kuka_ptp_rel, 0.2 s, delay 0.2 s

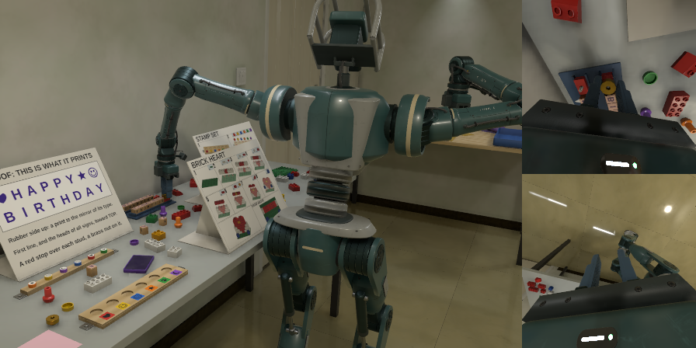R joints 121 71 -91 120 -67 108 114, 339 -301 344, 1 1 -100, -88 -48 -1, 31. L joints 47 120 -108 89 -57 38 -76, 52 671 42, -1 1 -100, -44 -90 -1, 27. Torso joints 375. Base. Camera -1436 -426 633, 87 41 -27, 43 -90 2

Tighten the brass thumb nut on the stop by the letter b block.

R: PTP_REL {A1 -0.03, A2 0.07, A3 -0.01, A4 0.00, A5 -0.04, A6 -0.01, A7 -0.07}
L: PTP_REL {A1 -0.46, A2 0.01, A3 0.21, A4 0.07, A5 0.50, A6 -0.24, A7 4.44}
L: GRIP(37.3)
